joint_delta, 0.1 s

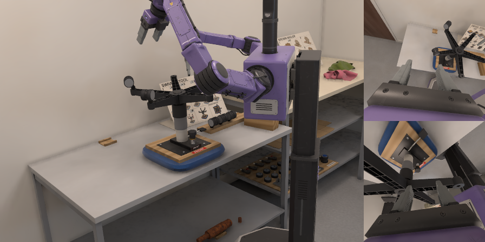R joints 94 64 101 99 86 119 64, 457 -229 1098, -22 48 -85, -89 -45 -2, 59. L joints 135 69 100 94 -23 -127 -129, 448 333 1368, 54 -31 -79, -50 -87 0, 62. Torso joints 758. Base. Camera -206 1754 1600, 33 -88 -34, -94 -34 -6

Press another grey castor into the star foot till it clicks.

R484564471491440574318500 L499502500503499502499500 T501 B500500500
